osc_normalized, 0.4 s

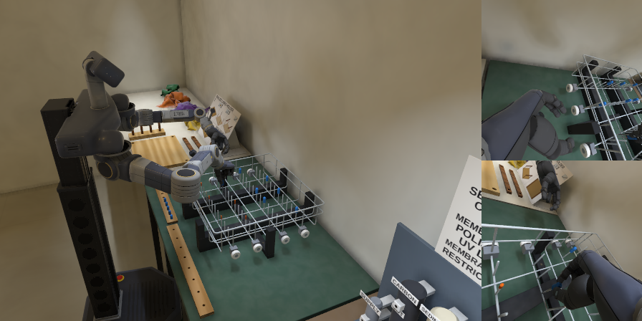R 498 -27 155, 4 4 -100, 65 76 5, 0, tips 15 35 124, 16 57 125, 6 45 63, -10 43 56, -22 42 51. L 537 251 171, -16 -87 -47, -90 -6 43, 46, tips 14 -16 124, 23 -77 125, 6 -78 125, -10 -40 66, -22 -39 59. Base. Camera 264 -1349 986, 21 85 -48, 97 -23 0

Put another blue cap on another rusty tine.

[-0.007, 0.002, -0.010, 0.000, 0.000, 0.000, 1.00, 0.000, 0.000, 0.000, 0.000, 0.000, 0.000, 0.000, 0.000, 0.000, 0.000, 0.000, 0.000, 0.000, 0.000, 0.000, 0.000, 0.000, 0.000, 0.000, 0.000, 0.000, 0.04, 0.000, 0.000, 0.000, 0.000, 0.000, 0.000, 0.000, 0.000, 0.000, 0.000, 0.000, 0.000, 0.000, 0.000, 0.000, 0.000, 0.000, 0.000]
